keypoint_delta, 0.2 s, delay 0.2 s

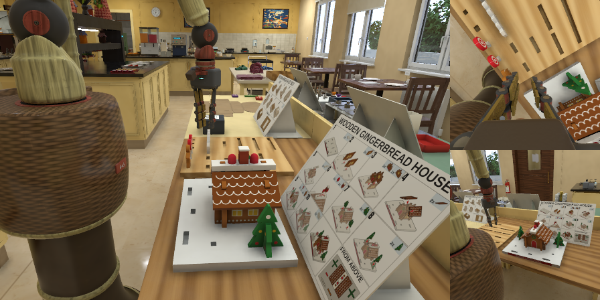R -61 262 963, 1 100 1, 89 0 -46, 27. Base. Camera 445, 0 35 94, 100 -1 0

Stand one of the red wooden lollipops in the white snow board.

R462497541493499487502500513 B500500500
